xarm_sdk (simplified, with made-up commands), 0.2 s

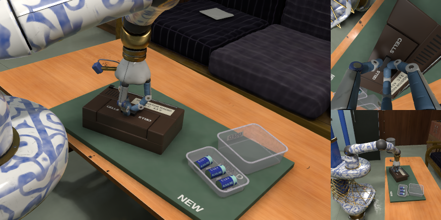R 474 249 542, -3 -4 -100, 80 59 -5, 9, tips 0 -16 145, 7 8 142, -7 8 142. Base. Camera 29 -635 1164, 45 72 -53, 87 -48 10
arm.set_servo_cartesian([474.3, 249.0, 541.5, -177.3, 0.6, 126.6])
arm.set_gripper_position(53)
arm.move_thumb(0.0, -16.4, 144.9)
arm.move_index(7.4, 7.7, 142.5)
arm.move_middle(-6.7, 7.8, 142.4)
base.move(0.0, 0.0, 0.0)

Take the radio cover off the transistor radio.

arm.set_servo_cartesian([474.5, 249.1, 545.2, -177.5, 0.5, 126.5])
arm.set_gripper_position(0)
arm.move_thumb(0.0, 0.6, 136.4)
arm.move_index(-1.4, -4.9, 135.2)
arm.move_middle(0.9, -5.6, 135.3)
base.move(0.1, 0.1, 0.0)
